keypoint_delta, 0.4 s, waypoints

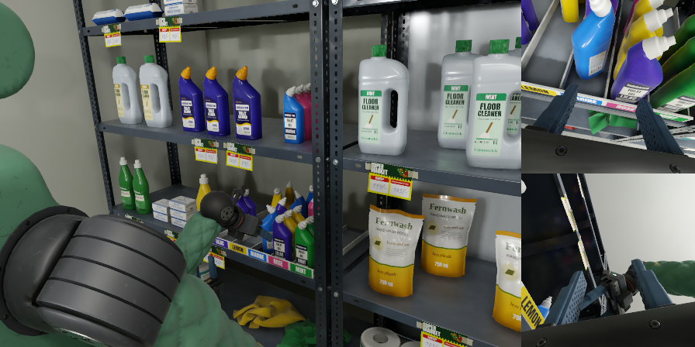R -213 643 1187, 0 -100 0, -64 0 -77, 55. L -36 536 1153, 48 66 58, 77 0 -63, 69. Base. Camera 642, -2 29 96, 100 6 0

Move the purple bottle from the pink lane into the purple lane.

R500500500 L529502469499501498499502498 B500500500
